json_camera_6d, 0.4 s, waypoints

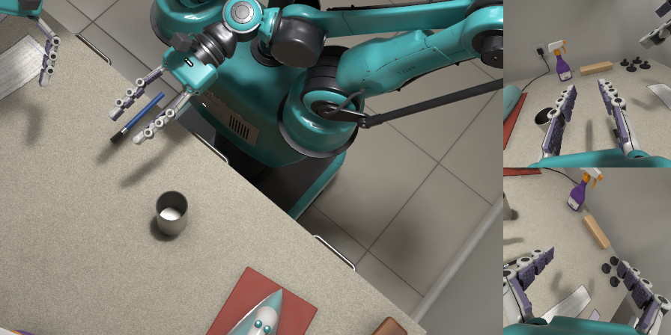R -392 -139 1069, -26 91 32, -90 -10 -42, 116. L -200 -75 1136, -72 69 -7, -69 -71 12, 45. Camera 2080, 10 -35 -93
{"right": {"position": [-0.392, -0.139, 1.069], "rotation": [0.352, 0.399, -0.847, -0.900, -0.103, -0.423], "gripper": 0.116}, "left": {"position": [-0.200, -0.075, 1.136], "rotation": [-0.032, -0.133, -0.991, -0.693, -0.711, 0.118], "gripper": 0.045}}

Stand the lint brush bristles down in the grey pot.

{"right": {"position": [-0.391, -0.139, 1.069], "rotation": [0.353, 0.398, -0.847, -0.900, -0.103, -0.423], "gripper": 0.116}, "left": {"position": [-0.189, -0.130, 1.281], "rotation": [-0.364, 0.229, -0.903, -0.748, -0.649, 0.137], "gripper": 0.045}}
